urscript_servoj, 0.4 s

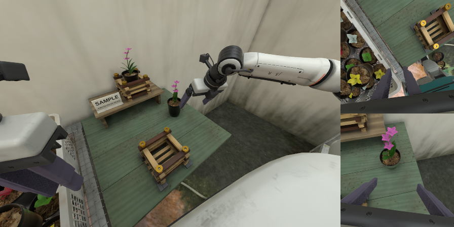R joints 109 76 -103 122 -103 74 57, 481 -336 965, 45 0 -89, -14 -99 -7, 119. L joints 114 38 -82 125 119 -97 -104, 300 120 1049, 0 0 -100, -24 -97 0, 35. Torso joints 331. Base. Camera 144 -37 1305, 65 -33 -68, -45 -89 0
servoj([1.8948, 1.3236, -1.7895, 2.1254, -1.7943, 1.2873, 0.9921]) # right
rq_move(17) # right
servoj([1.9888, 0.6586, -1.4338, 2.1841, 2.0687, -1.6939, -1.8093]) # left
rq_move(186) # left
set_torso([0.331])
set_base([0.000, 0.000, 0.0000])

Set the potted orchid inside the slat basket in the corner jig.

servoj([1.7529, 1.3887, -1.7779, 1.8688, -1.5254, 0.8205, 0.0311]) # right
servoj([1.9882, 0.6584, -1.4343, 2.1830, 2.0682, -1.6944, -1.8103]) # left
set_base([0.000, 0.000, 0.0002])
